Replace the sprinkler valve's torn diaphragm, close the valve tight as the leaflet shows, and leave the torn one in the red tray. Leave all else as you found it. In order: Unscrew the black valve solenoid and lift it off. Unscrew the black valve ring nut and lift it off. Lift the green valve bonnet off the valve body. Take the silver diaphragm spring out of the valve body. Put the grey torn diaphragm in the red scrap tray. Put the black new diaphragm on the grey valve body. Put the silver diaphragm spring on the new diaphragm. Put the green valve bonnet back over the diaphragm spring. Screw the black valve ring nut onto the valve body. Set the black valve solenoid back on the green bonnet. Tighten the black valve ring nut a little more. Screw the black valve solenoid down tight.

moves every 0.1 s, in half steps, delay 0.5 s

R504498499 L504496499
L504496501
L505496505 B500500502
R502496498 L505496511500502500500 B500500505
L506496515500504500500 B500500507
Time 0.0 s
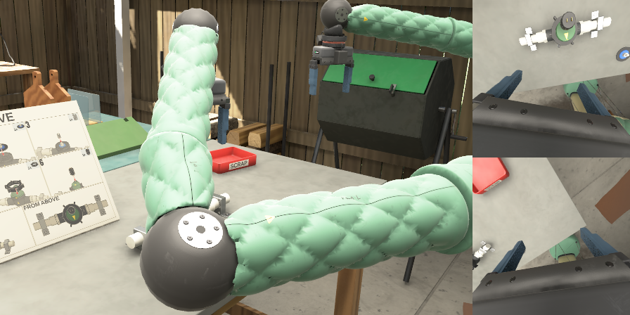C518 R569566614500600500588500548110e694531627 L481574493500600500587500548110e491574380

L507496521 B500500508
L509496527500504500500 B500500510
L512496533500506502500 B500500512
L513496537500506502500 B500500514
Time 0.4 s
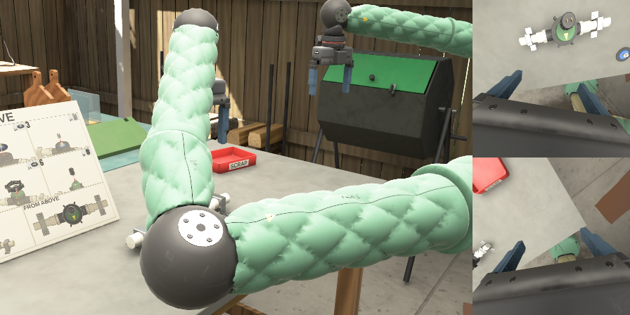C518 R568567614500600500587500549110e694531627 L481574493500600500587500549110e491573380

L511496541502506500500 B500500517
L512496545502506500500 B500500518
L514498549500508500500 B500500519
L517496554500508500500 B500500520
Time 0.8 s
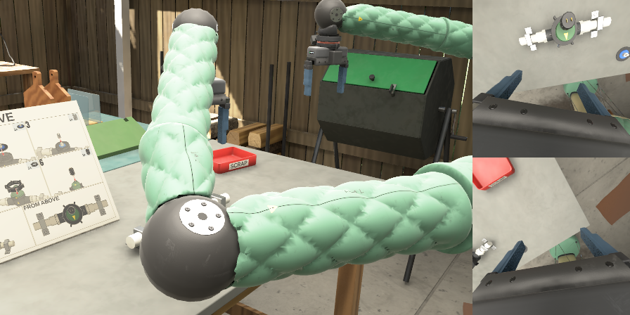C518 R564566611500600500586500551110e689530627 L481574493500600499588500548110e491570378

L517496554500508500500 B500500521
L517496556500508500500 B500500522
L515496559502510500500 B500500523
L516496561502510502500e481464557 B500500524
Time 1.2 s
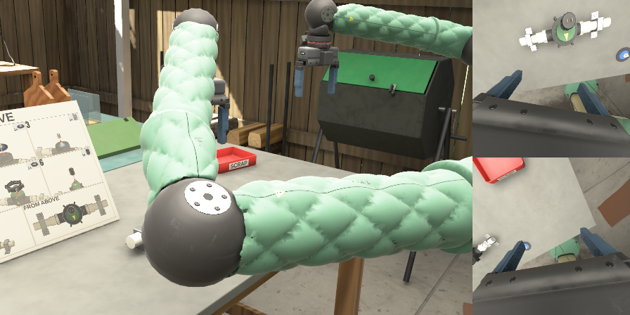C518 R556566605500600500583500555110e681530628 L481574493500600500587500548110e492563375

L518496560500510502500 B500500524
L518496562500510500500 B500500524
L518494564500510500500 B500500524
L518496562502508500500 B500500524
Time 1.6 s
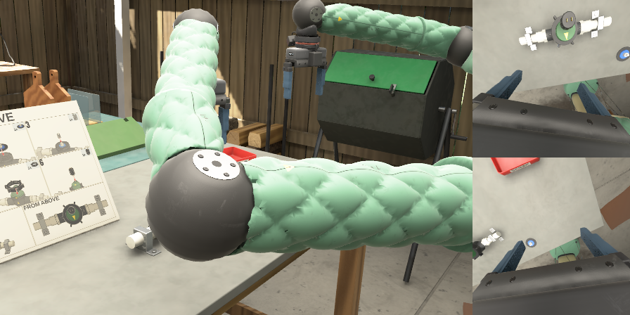C518 R547566597500600500580500561110e670530628 L481574493500600499587500548110e494554373

L518496560502508500500 B500500524
L517496556500510500500e481474559 B500500523
L517496558500510500500 B500500522
L515498555500508500500 B500500521
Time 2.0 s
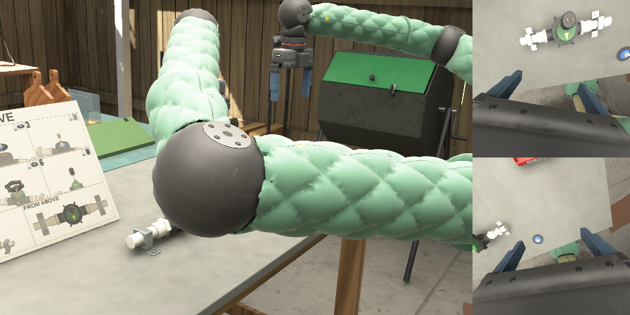C518 R536566587500600500574500567110e655530627 L481574493500600499588500548110e497543370

L515496553500508502500 B500500520
L514496549502506502500 B500500518
L514496545502506500500 B500500518
L513496539500506500500 B500500516
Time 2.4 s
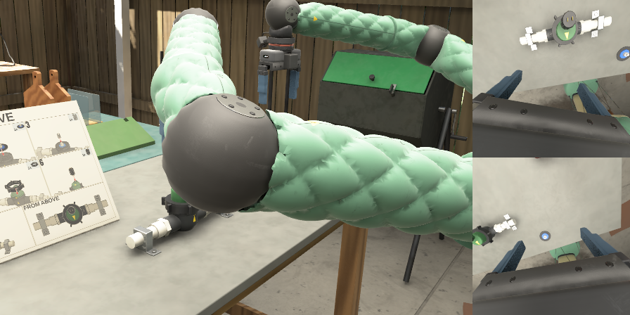C518 R527566577500600500570500572110e643530626 L481574492500600500588500548110e500537369

L510496535500506500500e485492542 B500500514
L510496531500504500500e485498538 B500500512
L509496525500504500500 B500500510
L509496521 B500500508
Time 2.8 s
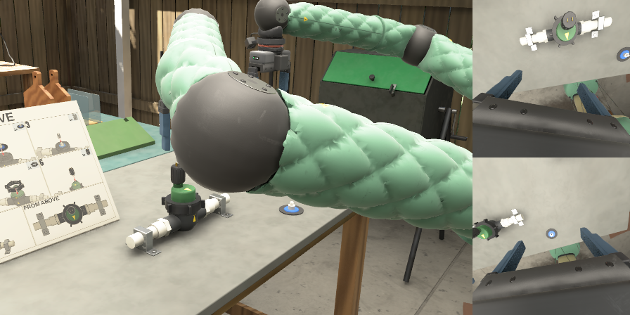C518 R521566568500600500565500576110e633530623 L481574492500600500587500549110e502532368

L506496515500502500500 B500500506
L505496509 B500500503
hold
hold
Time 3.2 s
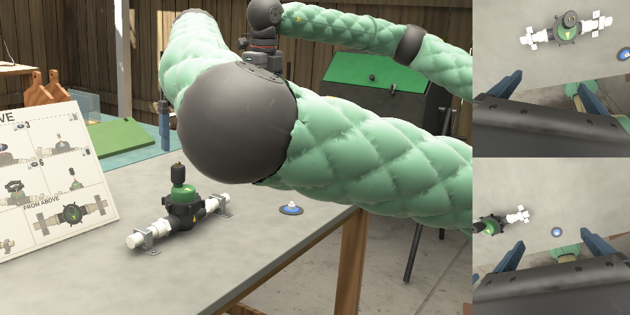C518 R516566562500600500562500578110e627530622 L481574492500600500587500549110e504530368

hold
L498502512500504500460e497486521
L494510529500514500460e497468539
L486516550500538500460e496454561
